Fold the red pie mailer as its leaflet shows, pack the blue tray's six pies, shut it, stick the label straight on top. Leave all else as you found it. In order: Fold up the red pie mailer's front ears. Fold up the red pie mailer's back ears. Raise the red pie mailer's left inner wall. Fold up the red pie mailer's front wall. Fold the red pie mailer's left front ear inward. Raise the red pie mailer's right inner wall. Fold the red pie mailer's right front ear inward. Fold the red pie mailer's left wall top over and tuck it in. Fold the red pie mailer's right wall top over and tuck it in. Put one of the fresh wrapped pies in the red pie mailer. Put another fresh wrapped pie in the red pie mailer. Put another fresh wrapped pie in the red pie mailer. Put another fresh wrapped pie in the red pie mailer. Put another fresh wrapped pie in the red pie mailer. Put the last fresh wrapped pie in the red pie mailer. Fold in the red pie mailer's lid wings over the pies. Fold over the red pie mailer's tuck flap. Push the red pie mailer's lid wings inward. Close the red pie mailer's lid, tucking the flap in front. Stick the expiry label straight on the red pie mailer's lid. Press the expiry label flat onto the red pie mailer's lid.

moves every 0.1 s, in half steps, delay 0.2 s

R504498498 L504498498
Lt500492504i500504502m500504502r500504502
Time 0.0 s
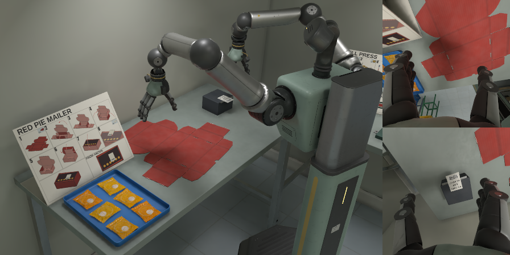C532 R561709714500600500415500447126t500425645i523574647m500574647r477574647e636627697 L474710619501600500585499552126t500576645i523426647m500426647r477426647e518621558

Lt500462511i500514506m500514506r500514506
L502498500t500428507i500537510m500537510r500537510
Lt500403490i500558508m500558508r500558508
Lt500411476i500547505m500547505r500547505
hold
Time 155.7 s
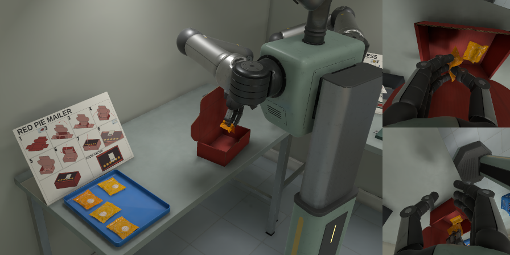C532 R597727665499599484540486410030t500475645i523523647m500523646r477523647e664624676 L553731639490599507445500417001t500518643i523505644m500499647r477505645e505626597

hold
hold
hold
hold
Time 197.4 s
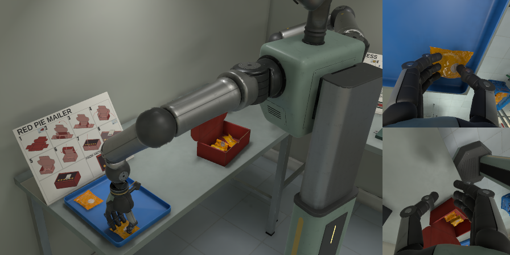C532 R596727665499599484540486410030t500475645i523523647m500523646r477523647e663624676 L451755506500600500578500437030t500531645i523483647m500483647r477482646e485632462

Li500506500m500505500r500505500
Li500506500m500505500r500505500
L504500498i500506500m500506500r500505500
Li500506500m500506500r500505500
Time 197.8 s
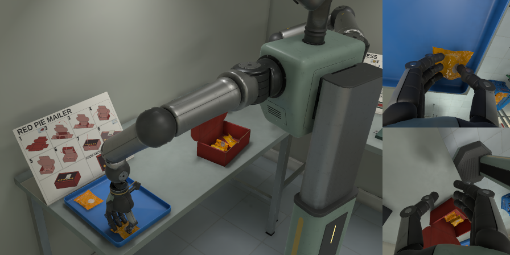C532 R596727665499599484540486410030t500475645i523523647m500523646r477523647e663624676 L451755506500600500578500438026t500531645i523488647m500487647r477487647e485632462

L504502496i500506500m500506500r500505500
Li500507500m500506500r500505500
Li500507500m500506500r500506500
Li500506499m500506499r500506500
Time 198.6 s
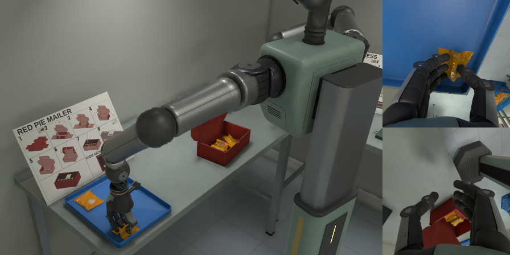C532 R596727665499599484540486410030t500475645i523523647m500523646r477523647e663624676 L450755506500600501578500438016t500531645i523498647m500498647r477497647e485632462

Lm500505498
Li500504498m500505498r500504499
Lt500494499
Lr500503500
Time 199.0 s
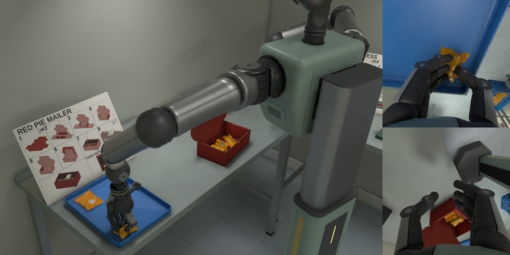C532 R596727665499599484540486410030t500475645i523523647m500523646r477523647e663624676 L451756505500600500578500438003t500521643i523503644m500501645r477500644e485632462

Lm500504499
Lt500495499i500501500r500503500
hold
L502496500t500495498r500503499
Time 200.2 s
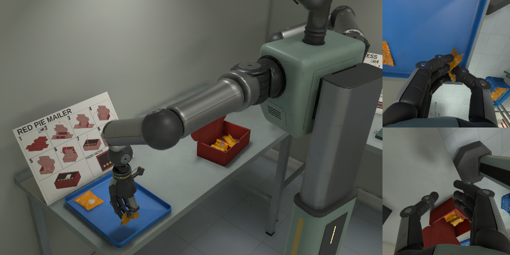C532 R596727664499599484540486409030t500475645i523523647m500523646r477523647e663624676 L455741511502600498574497433001t500519643i523505644m500500646r477505644e489630458

L579492599496534496500
L580486599500534498500
L581484597502532500500
L580482599504530502500e450508597
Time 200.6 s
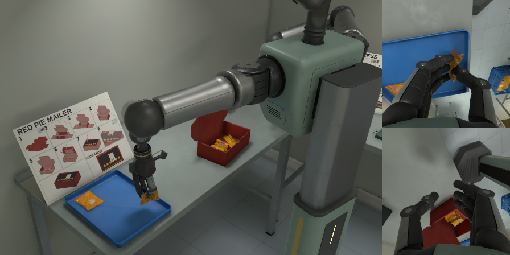C532 R596727665499599484540486410030t500475645i523523647m500523646r477523647e663624676 L469739530505599491556490418001t500519643i523505644m500500646r477505644e477631472

L581484595504530504500e454504610
L581482595506532504500e461504622
L585482593506532502500e469504630
L585480593506534502500e478494645
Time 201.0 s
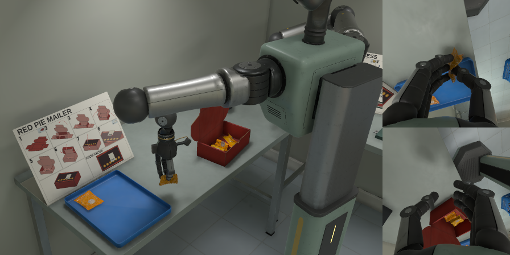C532 R596727665499599484540486410030t500475645i523523647m500523646r477523647e663623676 L489735553501600493533493406001t500519643i523505644m500500646r477505644e467633492

L585480591506534502500e491482656
Re498502500 L585480593506534502500e505468661
L583480593508532502500e519470657
L585482593510530505500e537480654
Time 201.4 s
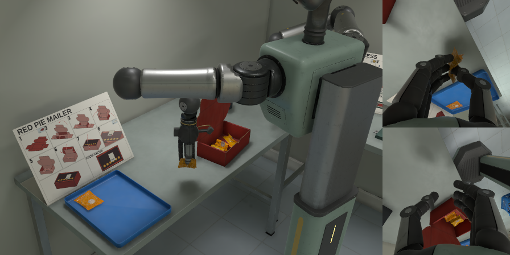C532 R596727665499599484540486410030t500475645i523523647m500523646r477523647e664624676 L507731574497600498508498400001t500519643i523505644m500500646r477505644e462632523

L585484593510528507500e554472649
L583488593510530509500e566470642
L579490599508532508500e575484626
L576496601504534506500e578496609
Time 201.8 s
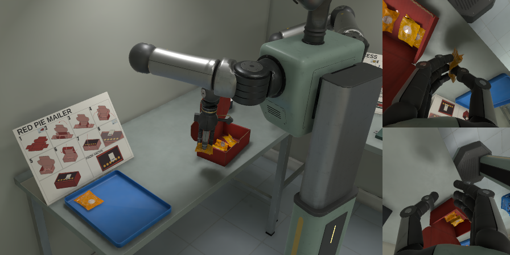C532 R596727665499599484540486410030t500475645i523523647m500523646r477523647e664623676 L523728592494600504488503401001t500519643i523505644m500500646r477505644e469625557

L568500602500536504500e577500591
L558504603496540504500e578500579
L543514589494536504500
L527520562496526502500
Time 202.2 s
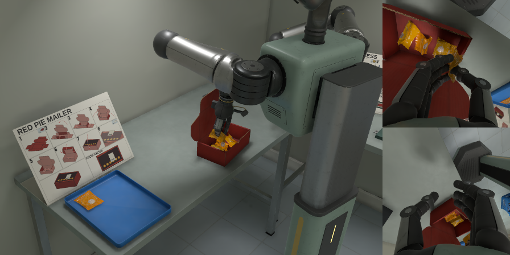C532 R597727665499599484540486410030t500475645i523523647m500523646r477523647e664623676 L541727618490599508459503409001t500519643i523505644m500500646r477505644e486623582

L512514531500514500500
hold
hold
hold
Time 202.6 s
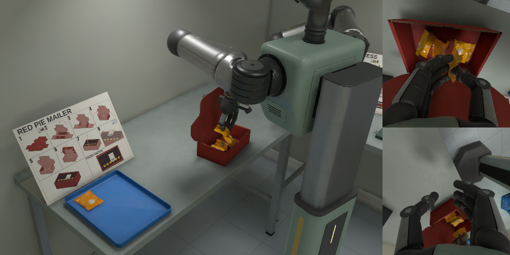C532 R597727665499599484540486410030t500475645i523523647m500523646r477523647e663623676 L546731629490599506445500416001t500519643i523505644m500500646r477505644e497625592

hold
hold
hold
hold
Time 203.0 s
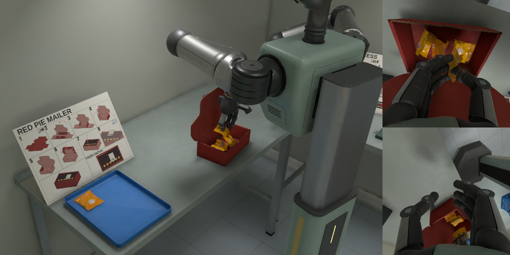C532 R597727665499599484540486410030t500475645i523523647m500523646r477523647e664623676 L546731629490599507445500416001t500519643i523505644m500500646r477505644e497625592

L496538498
L494572500
L492574502
L492558502
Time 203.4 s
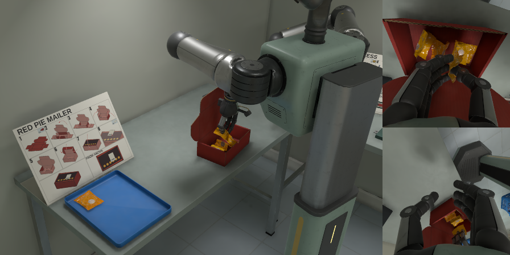C532 R597727665499599484540486410030t500475645i523523647m500523646r477523647e664623676 L546734629490599507445500416001t500519643i523505644m500500646r477505644e497627592

L494540500
L498526498e508512504
L500512498e506502504
Le504504502
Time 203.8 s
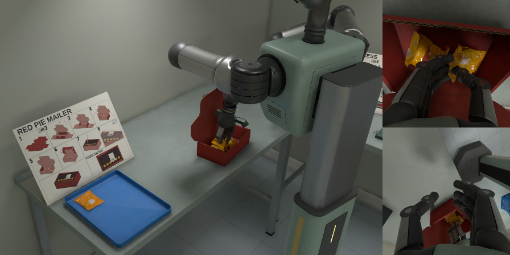C532 R597727665499599484540486410030t500475645i523523647m500523646r477523647e664623676 L545747630490599507445500416001t500519643i523505644m500500646r477505644e498636592

hold
L498498498500500500500
hold
Lr500501500
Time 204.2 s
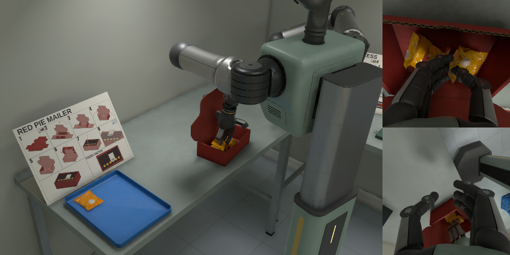C532 R597727665499599484540486410030t500475645i523523647m500523646r477523647e664623676 L545749630490599507445500416001t500519643i523505644m500500646r477505644e499637593

Lt500499500i500492502m500497500r500492502
Lt500506501i500481502m500482500r500481502
Lt500511502i500470502m500477500r500470502
Lt500512502i500476501r500476501
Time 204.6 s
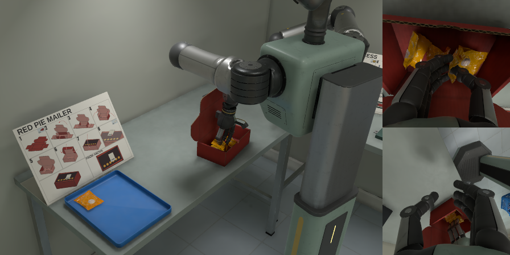C532 R597727665499599484540486410030t500475645i523523647m500523646r477523647e664623676 L545749630490599507445500416003t500519643i523502645m500499647r477502645e499637593

Li500483500m500483500r500483500
Li500490500r500490500
Lt500502500
Lm500497500
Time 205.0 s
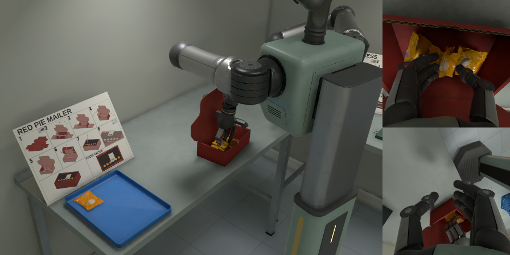C532 R597727665499599484540486410030t500475645i523523647m500523646r477523647e664623676 L545749630490599507445500416036t500529645i523476646m500476647r477476646e499637593

hold
hold
hold
L500498496
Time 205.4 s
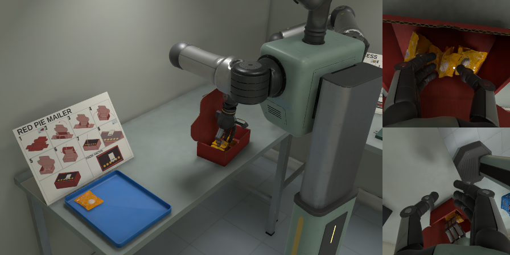C532 R597727665499599484540486410030t500475645i523523647m500523646r477523647e664623676 L545749630490599507445500416041t500530645i523472646m500471646r477471647e499637593

L500490496
L500480496
L502466496
L504454494
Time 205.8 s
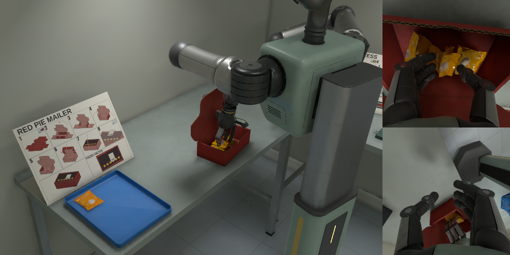C532 R597727665499599484540486410030t500475645i523523647m500523646r477523647e664623676 L545748630490599507445500416042t500530645i523472646m500471646r477471647e499636593

L506444494
L506446494
L502466496
hold
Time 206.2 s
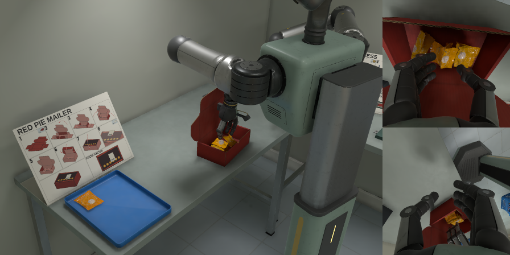C532 R597727665499599484540486410030t500475645i523523647m500523646r477523647e664623676 L546738630490599507445500416042t500530645i523472646m500471646r477471647e497631592

hold
hold
L500498496
hold
L502492500
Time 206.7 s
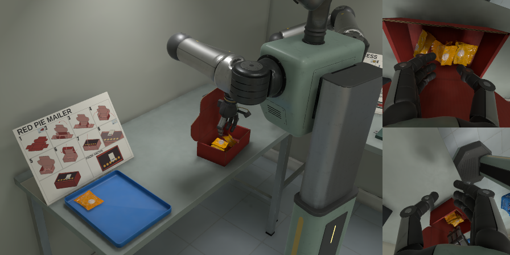C532 R597727665499599484540486410030t500475645i523523647m500523646r477523647e664623676 L546735630490599507445500416042t500530645i523472646m500471646r477471647e497628592

L505472512502502500500
L510446529506504500500e508460504
L521422547510506501500
L529406562514510501500
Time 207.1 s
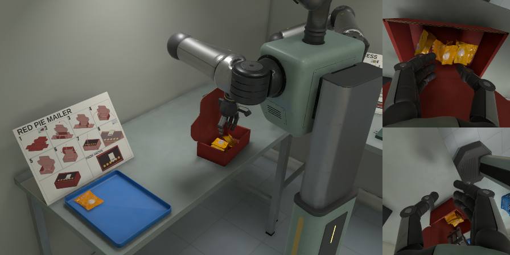C532 R597727665499599484540486410030t500475645i523523647m500523646r477523647e664623676 L546733631490599507445500417042t500530645i523472646m500471646r477471647e497627592

L532400566516510501500
L530398566516510499500e530434506
L527392562514508499500e536414500
L517388553512506499500e529418492
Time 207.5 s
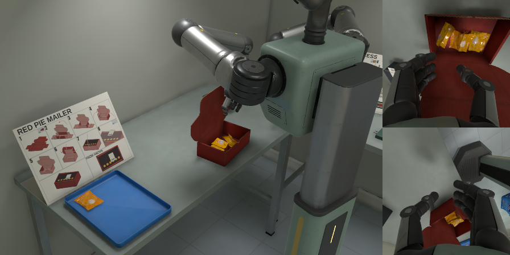C532 R597727665499599484540486410030t500475645i523523647m500523646r477523647e664623676 L552714644490598517440508421042t500530645i523472646m500471646r477471647e502615594

L490388537508498498500e509424476
L457394520504490496500e490426459
L420422493496480492500e461450448
L396454470491474487500e437482444
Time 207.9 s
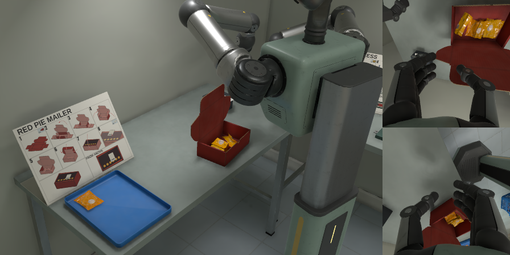C532 R597727665499599484540486410030t500475645i523523647m500523646r477523647e664623676 L555691656491596525437514424042t500530645i523472646m500471646r477471647e507597592

L382484455489472487500e425504442
L387512447489474487500e425520442
L393534440491474487500e425532440
L401546436491476487500e429538438
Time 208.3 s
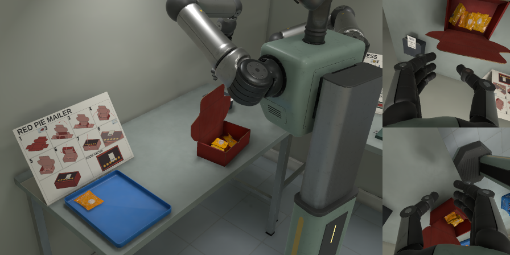C532 R597727665499599484540486410030t500475645i523523647m500523646r477523647e663623676 L537679653494598521450515415042t500530645i523472646m500471646r477471647e495591579

L408554433491476487500e435542438
L410558431491478487500e442544437
L410560429491476489500e448544435
L414556427492476492500e456540433
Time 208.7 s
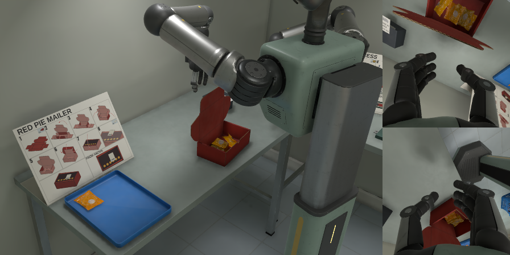C532 R597727665499599484540486410030t500475645i523523647m500523646r477523647e664623675 L512689639501599512471512405042t500530645i523472646m500471646r477471647e479598565

L412554423492474494500e462538434
L412548423490472493500e468534434
L410544421490472493500e474530434
L412538421492472496500e480526437
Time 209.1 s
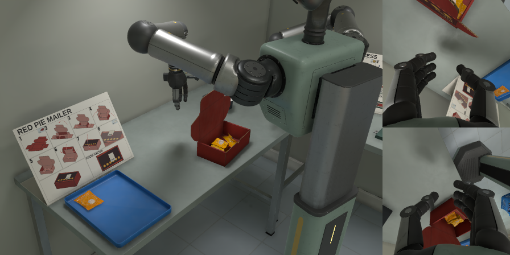C532 R596727665499599484540486410030t500475645i523523647m500523646r477523647e664623676 L493701623507600507489508401042t500530645i523472646m500471646r477471647e469607549

L413536417492470498500e482528435
L413534417492468498500e486524437
L413534415492468498500e489528441
L415532415494470500500
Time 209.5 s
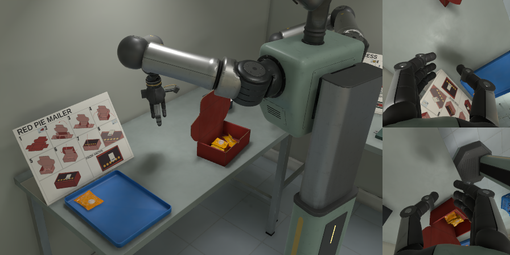C532 R596727665499599484540486410030t500475645i523523647m500523646r477523647e664623675 L474710606510599502512501401042t500530645i523472646m500471646r477471647e464613534

L417532411494470502500
L417532411494470504500
L419532411494470504500
L421534409496470506500e503516456
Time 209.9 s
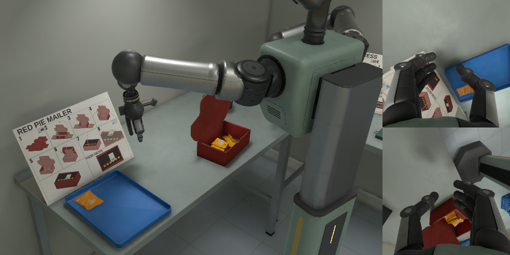C532 R596727665499599484540486410030t500475645i523523647m500523646r477523647e664623676 L454718587511599500534496406042t500530645i523472646m500471646r477471647e462619519

L421536407498470506500e504514460
L423536407498470506500
L427540408498472508500
L429542406499474510500
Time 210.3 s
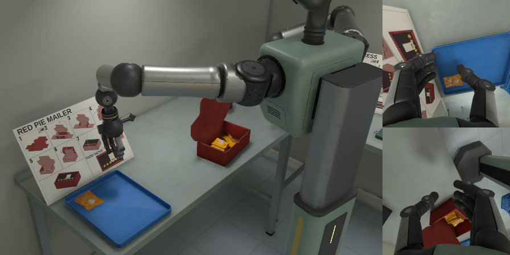C532 R596727665499599484540486410030t500475645i523523647m500523646r477523647e664623676 L439725570509600499552494415042t500530645i523472646m500471646r477471647e463623509

L437544410501476510500
L443550415500478508500
L461546440500486506500
L478538465500492506500
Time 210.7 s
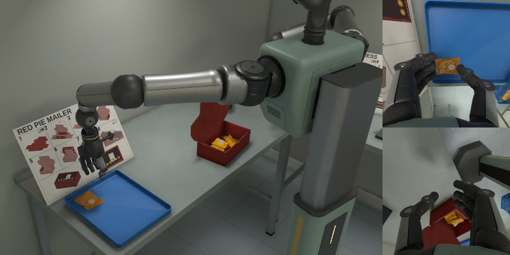C532 R596727665499599484540486410030t500475645i523523647m500523646r477523647e664623676 L420735548503600500571498429042t500530645i523472646m500471646r477471647e464628500

L493520486
hold
hold
hold
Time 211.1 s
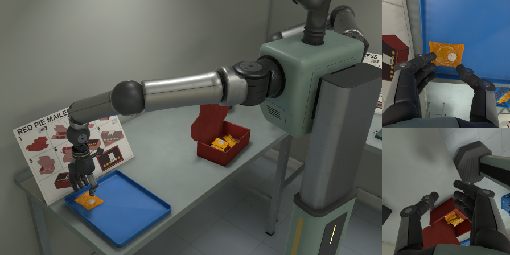C532 R596727665499599484540486410030t500475645i523523647m500523646r477523647e664623676 L414744539500600500576500435042t500530645i523472646m500471646r477471647e464632500

hold
hold
L504496502
L506496502
hold
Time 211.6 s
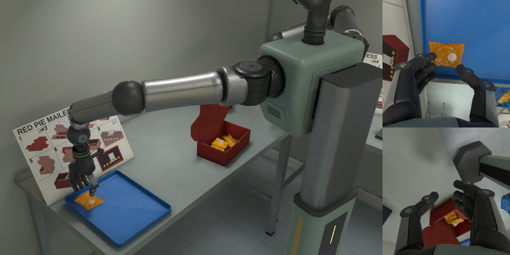C532 R596727665499599484540486410030t500475645i523523647m500523646r477523647e664623676 L414744539500600500576500435042t500530645i523472646m500471646r477471647e465631499

hold
hold
L504526502
L506550504
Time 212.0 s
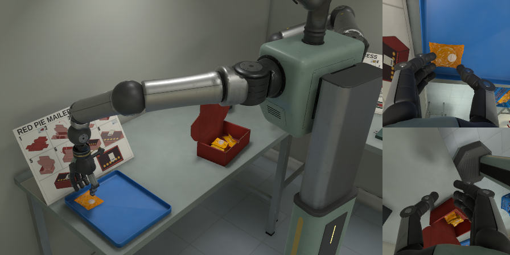C532 R596727665499599484540486410030t500475645i523523647m500523646r477523647e664623676 L415744540500600500576500435042t500530645i523472646m500471646r477471647e465631499

L504550502
L502534500
L502520498
L504512498
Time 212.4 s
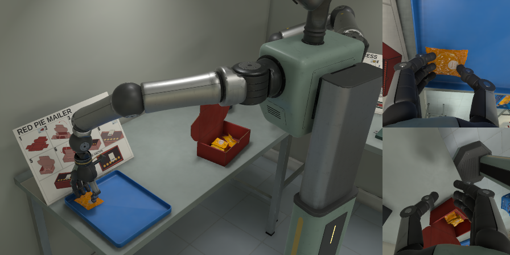C532 R596727665499599484540486410030t500475645i523523647m500523646r477523647e664623676 L415753540500600500576499435042t500530645i523472646m500471646r477471647e464635503

L504508498
hold
hold
Li500499500
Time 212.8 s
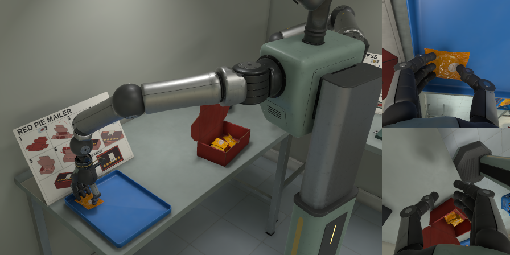C532 R596727665499599484540486410030t500475645i523523647m500523646r477523647e664623676 L415756540500600500576500435042t500530645i523472646m500471646r477471647e464637505

hold
Lt500498500i500502500m500502500r500502500
L502502498t500496500i500504500m500504500r500505500
hold
Lt500496500i500504500m500504500
Lt500496500i500504500m500504500r500505500
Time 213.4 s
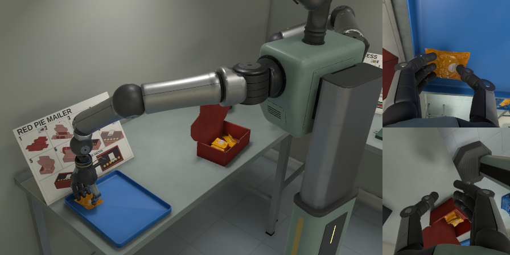C532 R596727665499599484540486410030t500475645i523523647m500523646r477523647e664623676 L415756540500600500576500435039t500529645i523474646m500473646r477473646e464637505

Lt500496500i500504500m500504500
Lt500496500i500504500m500504500r500505500
Lt500496500i500504500m500504500r500505500
Lt500496500i500504500m500504500
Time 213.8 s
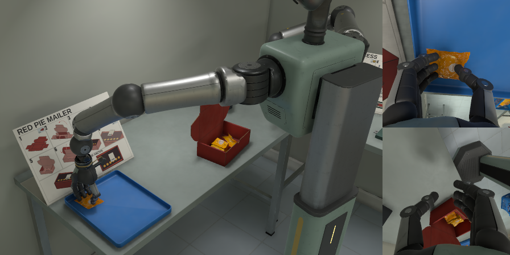C532 R596727665499599484540486410030t500475645i523523647m500523646r477523647e664623676 L415756541500600500576500435032t500526645i523477646m500476646r477477646e464637505

Lt500496500i500504500m500504500r500505500
Lt500496500i500505500m500504500r500505500
Lt500496500i500505500m500504500r500505500
Lt500495500i500505500m500504500r500505500
Li500505500m500504500r500505500
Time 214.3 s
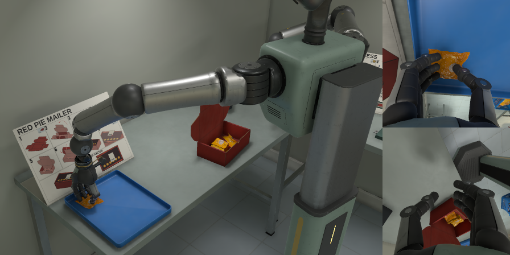C532 R596727665499599484540486410030t500475645i523523647m500523646r477523647e664623676 L415756541500600500576500435026t500523645i523481647m500480646r477480647e464637505

L504502498t500495500i500505500m500505500r500506500
Lt500495500i500506500r500506500
L502502496t500495500i500506500m500505500r500506500
L502502496t500494500i500506500m500505500r500506500
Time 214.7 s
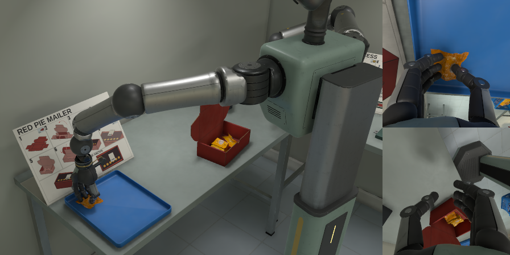C532 R596727665499599484540486410030t500475645i523523647m500523646r477523647e664623676 L415756541500600500576500435019t500520645i523485647m500483646r477484647e464637505

Li500506499m500505500r500507499
Lt500494499i500507499m500505500r500507499
Lt500494499i500507499m500505500r500507499
L502500498t500499500m500505500r500506500
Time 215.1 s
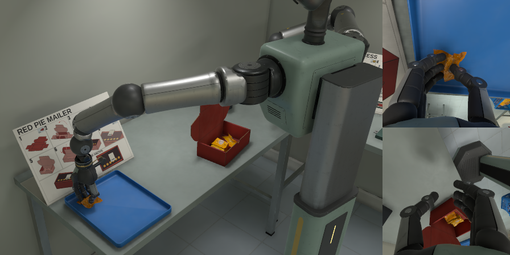C532 R596727665499599484540486410030t500475645i523523647m500523646r477523647e664623676 L415755541500600500576500435010t500516645i523490647m500488647r477489647e464637505

Li500506500m500506500r500506500
L502502498m500506500r500506500
L502502498t500499499m500506499
Lt500495499i500502499m500503499r500503499
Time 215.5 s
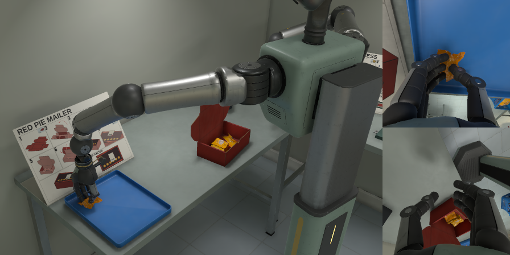C532 R596727665499599484540486410030t500475645i523523647m500523646r477523647e664623676 L415755540500600500576500435004t500515646i523496647m500493647r477496647e464636505

Lt500490497i500504498m500504498r500504498
Lt500486495i500506497m500506497r500506497
Lt500486494i500506497r500506497
hold
